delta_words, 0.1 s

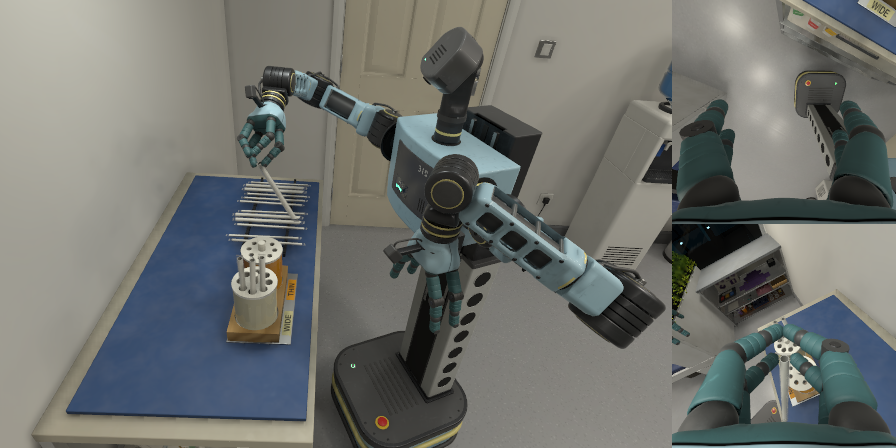R -147 418 818, -14 48 -86, -90 30 31, 0, tips 18 -7 131, 19 6 131, -19 14 131, -19 -13 132. L 184 505 508, 0 100 0, -39 0 92, 112, tips 19 66 131, 19 -66 131, -19 -66 131, -19 66 131. Base. Camera 795, 4 58 81, 100 -7 0

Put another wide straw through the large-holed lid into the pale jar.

R right 21 up 16 near 73 tipnear 9 ccw 8 tipleft 10 open 1t500501500i500497499m500496499r500504499 L right 0 tipaway 0 B500500500
